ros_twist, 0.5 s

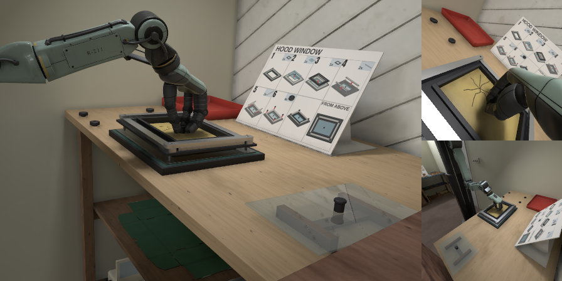R 623 5 57, 0 0 -100, 95 32 0, 6, tips 19 44 149, 27 69 150, 5 69 150, -16 63 145. Base. Camera 216 -880 283, 47 84 -26, 88 -48 5

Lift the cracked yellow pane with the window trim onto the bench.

twist: {linear: {x: -0.004, y: 0.001, z: 0.007}, angular: {x: 0.00, y: 0.00, z: 0.00}}
gripper: {position: 0.000}
thumb: {thumb_x: 0.000, thumb_y: 0.000, thumb_z: 0.000}
index: {index_x: 0.000, index_y: 0.000, index_z: 0.000}
middle: {middle_x: 0.001, middle_y: -0.002, middle_z: -0.002}
ring: {ring_x: 0.000, ring_y: 0.000, ring_z: 0.000}
cmd_vel: {linear: {x: 0.000, y: 0.000}, angular: {z: 0.000}}
